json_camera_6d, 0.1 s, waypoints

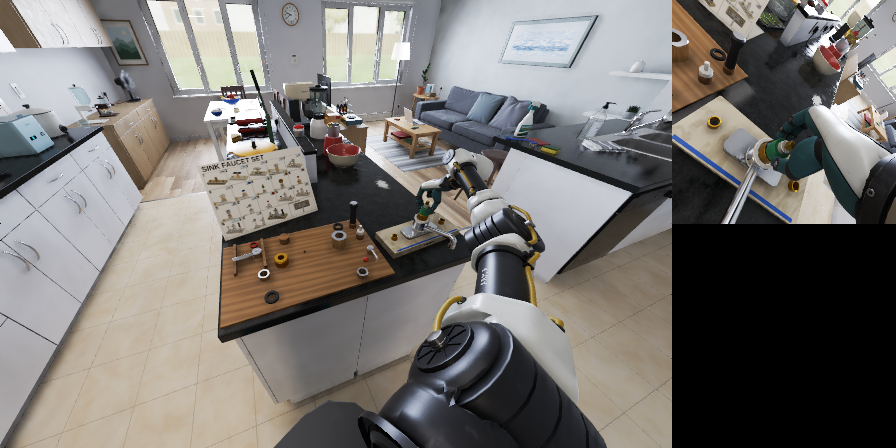R 337 -62 841, 0 78 63, -55 -53 65, 25, tips 16 25 125, 24 65 126, 6 65 125, -10 43 56, -22 42 51. Base. Head -42 38. Camera 624, 0 -78 -63
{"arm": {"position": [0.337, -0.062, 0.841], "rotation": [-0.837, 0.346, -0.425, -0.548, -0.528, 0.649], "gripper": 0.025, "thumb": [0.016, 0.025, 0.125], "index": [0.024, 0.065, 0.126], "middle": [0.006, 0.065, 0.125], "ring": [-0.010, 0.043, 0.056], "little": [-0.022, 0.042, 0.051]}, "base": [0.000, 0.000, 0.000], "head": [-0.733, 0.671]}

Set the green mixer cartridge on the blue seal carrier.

{"arm": {"position": [0.335, -0.059, 0.843], "rotation": [-0.841, 0.345, -0.418, -0.542, -0.526, 0.656], "gripper": 0.011, "thumb": [0.015, 0.047, 0.118], "index": [0.022, 0.054, 0.122], "middle": [0.007, 0.056, 0.122], "ring": [-0.011, 0.043, 0.056], "little": [-0.021, 0.040, 0.052]}, "base": [0.000, 0.000, 0.000], "head": [-0.727, 0.673]}
